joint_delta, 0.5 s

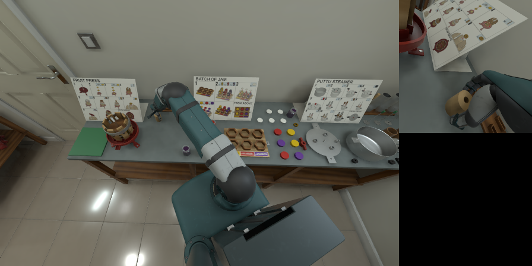R joints -10 70 72 1 0, 739 138 50, 0 0 -100, 98 18 0, 60, tips 15 9 124, 21 84 125, 4 84 126. Torso joints 753. Base. Head -25 58. Camera 2 144 891, 48 -22 -85, -42 -91 0

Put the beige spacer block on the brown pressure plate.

R500500500500500482t500508500i500490500m500489500 B500500500 E500500
